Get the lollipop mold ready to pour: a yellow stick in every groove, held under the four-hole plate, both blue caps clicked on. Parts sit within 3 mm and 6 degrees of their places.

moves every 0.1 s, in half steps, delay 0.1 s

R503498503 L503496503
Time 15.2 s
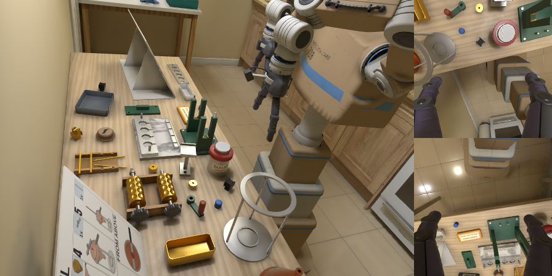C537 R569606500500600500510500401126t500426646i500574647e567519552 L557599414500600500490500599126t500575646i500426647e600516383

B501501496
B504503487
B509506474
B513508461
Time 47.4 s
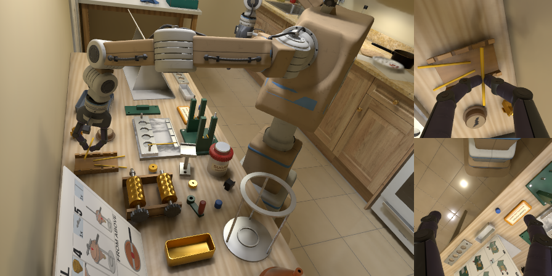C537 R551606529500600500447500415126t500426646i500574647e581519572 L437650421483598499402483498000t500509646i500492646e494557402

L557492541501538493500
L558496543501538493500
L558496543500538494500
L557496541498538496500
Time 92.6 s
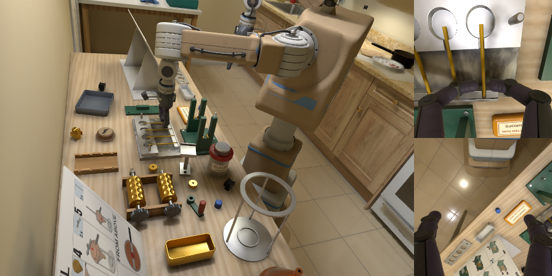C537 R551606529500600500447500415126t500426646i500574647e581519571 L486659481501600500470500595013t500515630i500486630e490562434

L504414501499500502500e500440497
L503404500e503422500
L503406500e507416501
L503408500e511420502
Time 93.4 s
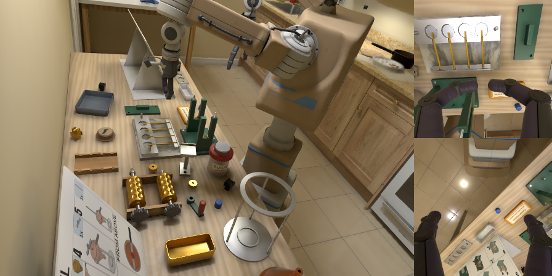C537 R551606529500600500447500415126t500426646i500574647e581519571 L486630481499600500470500595013t500515630i500485630e493538432

hold
hold
hold
B501499503
B502497513
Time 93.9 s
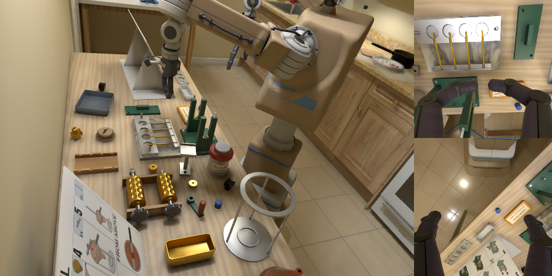C537 R551606529500600500447500415126t500426646i500574647e581519572 L486630480500600500470500595013t500515630i500485630e493538432

B504494528
B506491543
B508489556
B510487565
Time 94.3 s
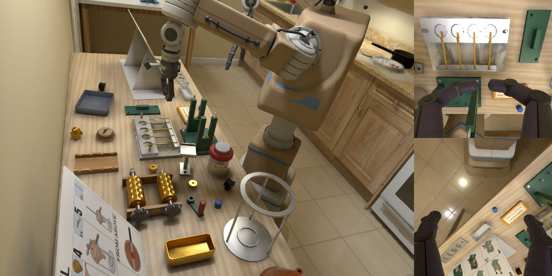C537 R548606528500600500453500412126t500426646i500574647e575519572 L486630475500600500463500593013t500515630i500485630e497538427

B512485573
B512485575
B512485577
B511485575
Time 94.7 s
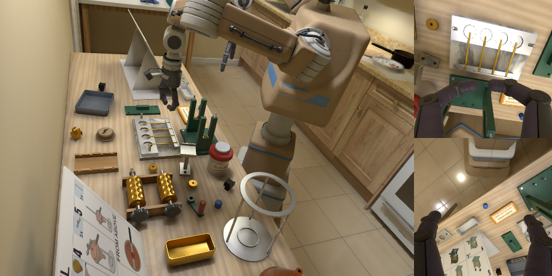C537 R539606523500600500471500404126t500426646i500574647e557519572 L489630459500600500446500584013t500515630i500485630e509538414

B510486567
B509488557
B507490546
B505493533
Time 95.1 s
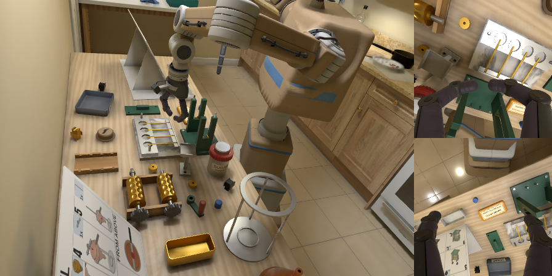C537 R532606517500600500490500400126t500426646i500574647e540519568 L496630444500600500430500572013t500515630i500485630e523538403

B502497516
hold
hold
hold
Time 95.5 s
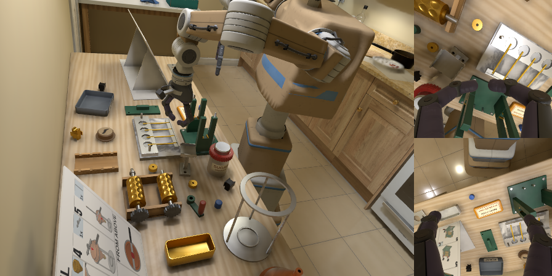C537 R530606514500600500496500400126t500426646i500574647e535519566 L498630439500600500426500567013t500515630i500485630e528538401

hold
R498522511500498500500t500508500i500492500
R493542526500494500500t500512500i500488500
R481544555500492500500t500511500i500489500
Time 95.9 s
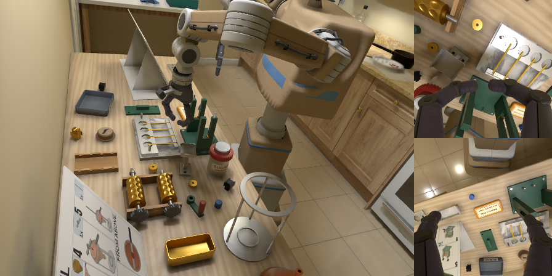C537 R530607515500600500497500400126t500427646i500572647e534520566 L498630440500600500426500567013t500515630i500485630e528538401

R468532583499490502500t500509499i500490499
R462516602499490502500t500506500i500489500
R462504605500490500500t500505500i500489500
R459498605500490500500t500506500i500488500e517498584
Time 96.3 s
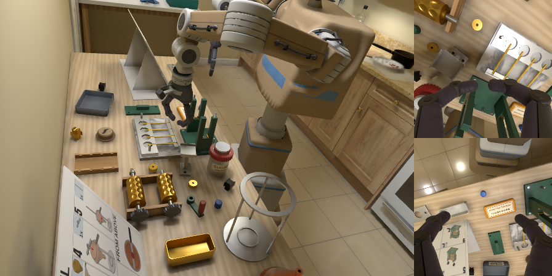C537 R522615532500600500504499400097t500442646i500555647e533525584 L498630440500600500426500567013t500515630i500485630e528538401

R458498604502490501500t500507500i500489500
R459498602502490501500t500507500i500489500
R459500602502490501500t500508500i500488500
R459502605500490500500t500508500i500488500
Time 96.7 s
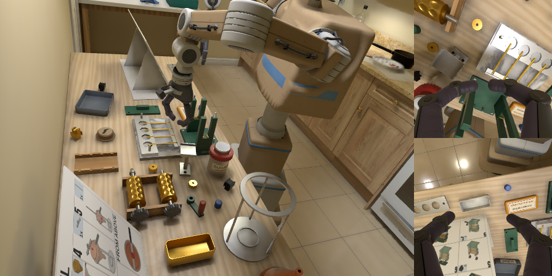C537 R514615553500600499511499401076t500450646i500542647e538525600 L498630440500600500426500567013t500515630i500485630e528538401

R461506603502490501500t500508500i500488500
R459512602502490501500t500508500i500488500
R457518601502488501500t500508500i500488500e513514530
R460526598502488501500t500512500i500488500
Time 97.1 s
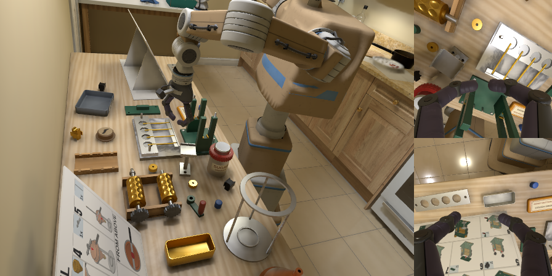C537 R505617575501600499519499402052t500460646i500528647e542528611 L498630440500600500426500567013t500515630i500485630e528538401

R463532595502490501500t500512500i500494500
R464546590502490501500t500512500i500495500e493542518
R465558586502490501500t500513500e487556515
R471572570502490501500t500503499i500492498e484564510
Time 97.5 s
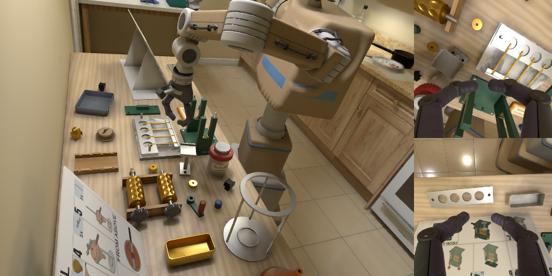C537 R497626594501600499526499404029t500474646i500520647e542536616 L498630440500600500426500567013t500515630i500485630e528538401

R477582557503490503500t500510496i500482493e480570501
R483596541503488503500t500504499i500496499e478578494
R489598525500490503500t500510498i500492497e481578491
R494588510500492503500t500499502i500510503e482572490
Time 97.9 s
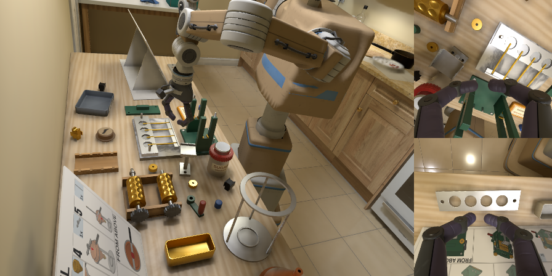C537 R492641605501600500532499405009t500482644i500508643e540547616 L498630440500600500426500567013t500515630i500485630e528538401

R499570502i500509503
R501540496
hold
R502498494
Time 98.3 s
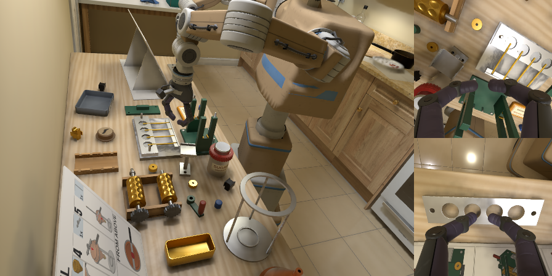C537 R491656607501600500536500407019t500482646i500517647e538558615 L498630440500600500426500567013t500515630i500485630e528538401

hold
hold
hold
R504496498
R504494498
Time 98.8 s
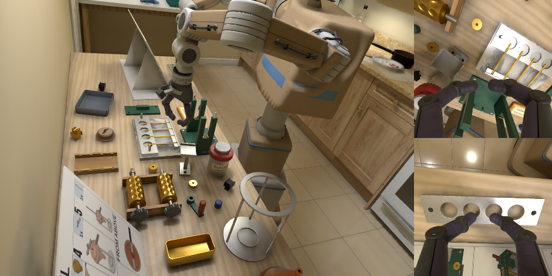C537 R491656607500600500536500407019t500482646i500518647e538558615 L498630440500600500426500567013t500515630i500485630e528538401

hold
R503494497
hold
hold
R501522498500498500500
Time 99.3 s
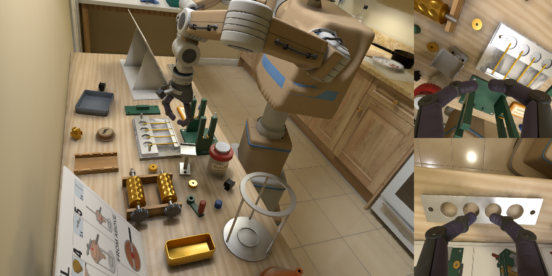C537 R491656606500600500536500407019t500482646i500518647e538558615 L498630440500600500426500567013t500515630i500485630e528538401

R500542500t500505500i500495500
R501540498
R501520498i500494500
R504506498t500505500i500494500
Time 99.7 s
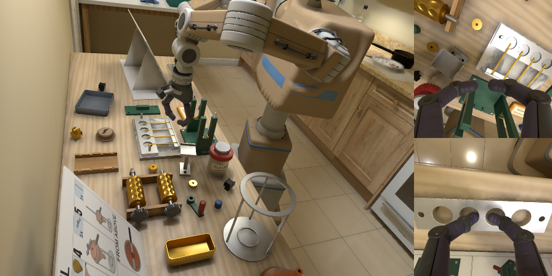C537 R491663606501600500537500407012t500486646i500514647e537562613 L498630440500600500426500567013t500515630i500485630e528538401

Rt500499500i500495500
Rt500499500i500494500
R503502500t500501499i500498499
R502498501t500511497i500488495 L503492500
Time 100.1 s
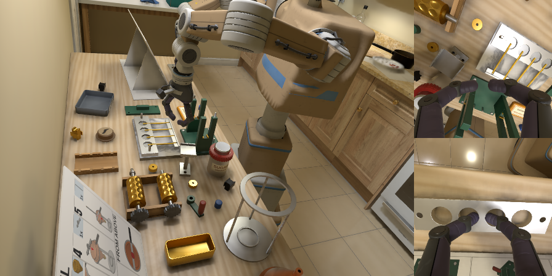C537 R491663606500600500537500407008t500485646i500510647e537562613 L498630440500600500426500567013t500515630i500485630e528538401

R502476501t500519492i500478488 L503470503
R503450500t500522489i500470482 L505444510
R504424498502512501500 L512424529e509444526
R507412498500522500500 L519418551e507434543
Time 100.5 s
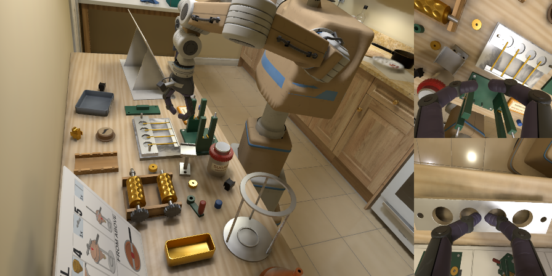C537 R491657606500600500536500407004t500490645i500510646e537560614 L498623441500600500426500567013t500515630i500485630e529535401

R508408497500532500500 L522418567e508430558
R511412494500536500500 L520420568e510440559
R516416490500536500500 L513418546e517446544
R523418486498536499500e513456506 L509416521e529444531
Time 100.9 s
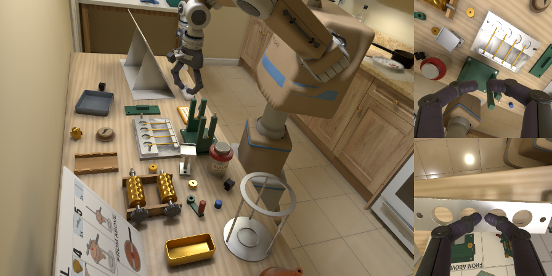C537 R493638606499600500511500401004t500490645i500510646e542549619 L502604455500600499426500567013t500515630i500485630e533518412

R532424475500538497500e515450505 L505442504e524458518
R544436467501538498500e517450504
R555450461500538500500e523454510 L503496497
R561466460498536499500e522466508
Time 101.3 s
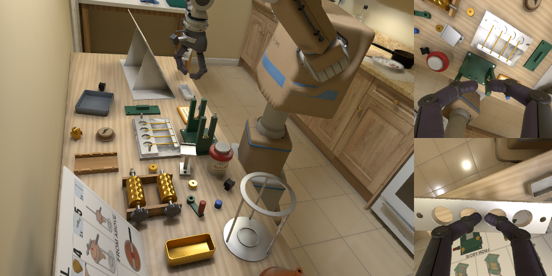C537 R500625600499600501484501401003t500490645i500510646e547538622 L503597456500600500426500567013t500515630i500485630e536513414

R550456467498536499500e520470507
R532444478500532497500e514462496
R516456488498522499500e506466490
Re499486492
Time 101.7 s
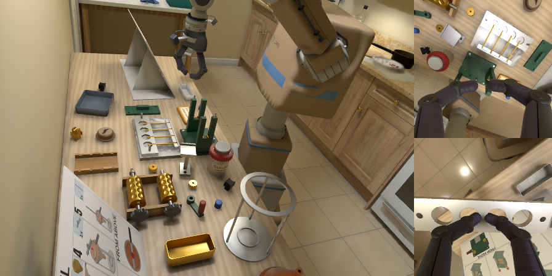C537 R508617595499600500463500407003t500490645i500510646e551531623 L503597456500600500426500567013t500515630i500485630e536513414

R503494497
hold
hold
hold
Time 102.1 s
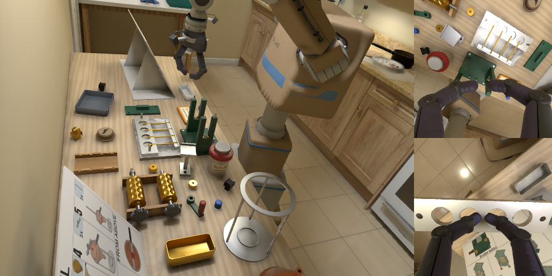C537 R508617595500600500463500407003t500490645i500510646e551531623 L502597456500600499426500567013t500515630i500485630e537513414

L504498495
L504498493
hold
L504498495
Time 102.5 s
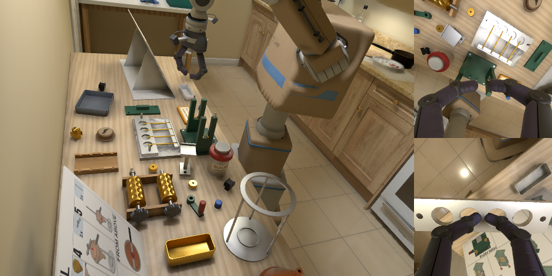C537 R508617595500600500463500407003t500490645i500510646e551531623 L503597455500600500426500567013t500515630i500485630e537513414

hold
hold
B500500501
B499505507
B497517519
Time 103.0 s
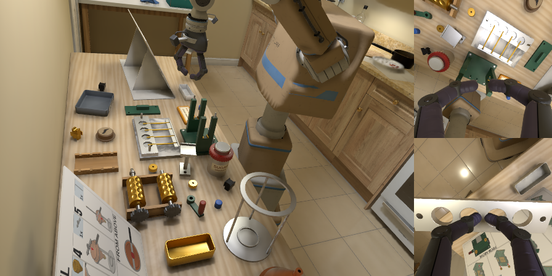C537 R507617595500600500463500407003t500490645i500510646e551531622 L503597455500600499426501567013t500515630i500485630e538513412

B493531534
B490543548
R505490488503500500500 B488551558
B486557565
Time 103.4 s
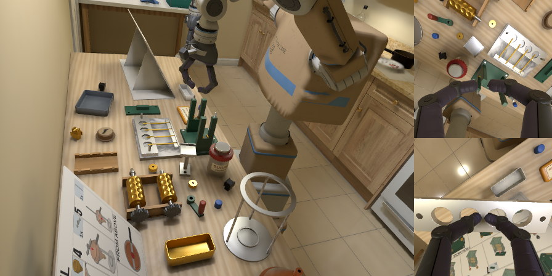C537 R500617565500600500475500403003t500490645i500510646e539531598 L513597426500600500418500557013t500515630i500485630e553513388

B486557565
B487554561
B489546552
L500498506 B492536540
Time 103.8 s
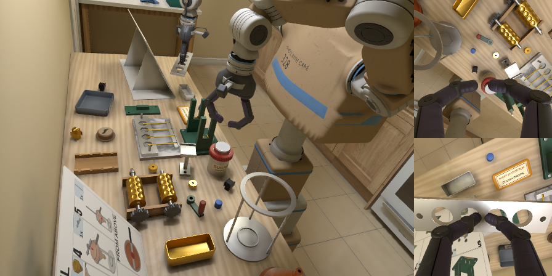C537 R496616525500600501492501400003t500490645i500510646e529531565 L533597390500600500409500542013t500515630i500485630e578513361

Rt500519490i500469481 B495523525
B499511513
B501513515
B504525527
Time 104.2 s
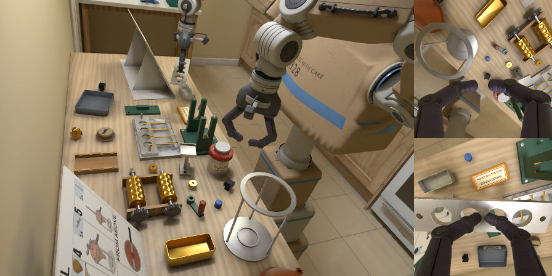C537 R495617514500600501497501400003t500490645i500510646e527531555 L539597381500600500407500538013t500515630i500485630e585513354

B505539543
B506550556
R509492487 B507558564
B507560566
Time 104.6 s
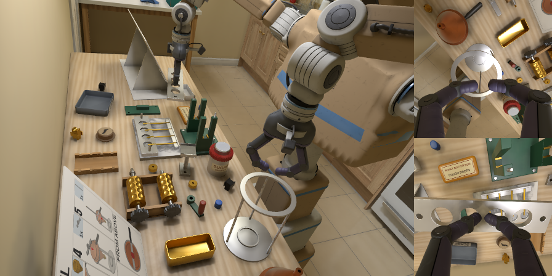C537 R493616473500600501513501401003t500490645i500510646e517531518 L557597349500600500403500522013t500515630i500485630e608513329

B506557564
B506551557
B505539544
B503526530
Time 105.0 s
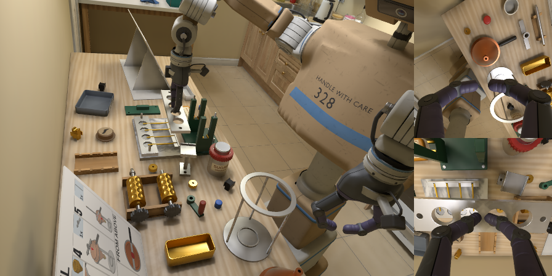C537 R497616434500600501529501404003t500490645i500510646e513531483 L580597321500600500400500507013t500515630i500485630e633513310

hold
hold
R500496503 L499498507 B499496496
B497491489
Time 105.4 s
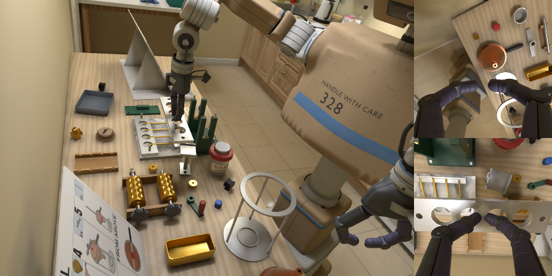C537 R497617431500600500530500405003t500490645i500510646e513531479 L582597320500600499400500505013t500515630i500485630e635513309

B497491489
hold
R503496503
hold
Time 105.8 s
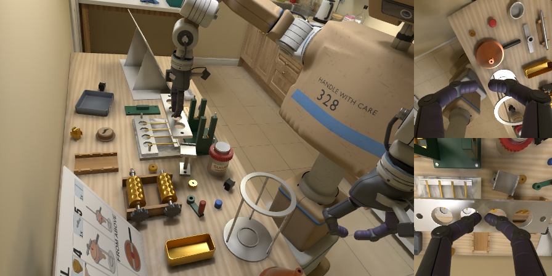C537 R496617436500600500528500404003t500490645i500510646e514531484 L580597324500600499400500507013t500515630i500485630e632513311

hold
hold
hold
hold
